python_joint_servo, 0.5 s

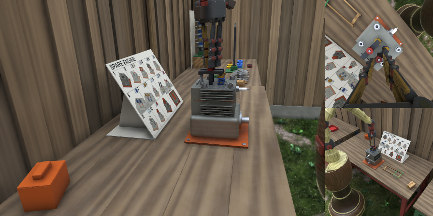R joints 20 3 34 101 0 42 -67, 489 -169 257, -1 0 -100, -73 68 1, 25. Torso joints 271. Base. Camera 390 629 381, 31 -89 -33, -95 -30 -7
arm.servo_j([0.356, 0.059, 0.593, 1.766, 0.000, 0.728, -1.174])
arm.gripper.move(0.025)
torso.move(0.271)
base.move(0.000, 0.000, 0.000)

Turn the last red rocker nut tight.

arm.servo_j([0.356, 0.073, 0.605, 1.764, 0.003, 0.703, -2.112])
arm.gripper.move(0.009)
